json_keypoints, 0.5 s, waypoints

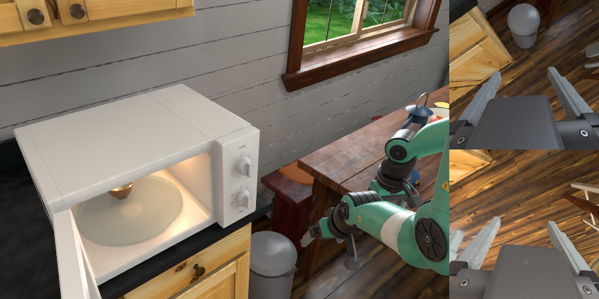R 272 41 924, 1 1 -100, 0 -100 -1, 80. L 239 200 925, 48 0 -88, 0 -100 0, 80. Camera -308 503 1573, 83 -10 -55, -12 -99 -1
{"right": {"points": [270.7, 40.0, 1044.4, 271.5, 90.7, 924.7, 271.5, -9.3, 924.1]}, "left": {"points": [181.4, 199.5, 1030.4, 239.0, 149.5, 925.1, 239.0, 249.5, 925.1]}}

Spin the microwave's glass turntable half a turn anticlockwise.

{"right": {"points": [271.2, 40.5, 986.6, 272.0, 91.3, 866.9, 272.1, -8.7, 866.3]}, "left": {"points": [181.7, 199.6, 970.1, 239.3, 149.7, 864.8, 239.2, 249.7, 864.8]}}
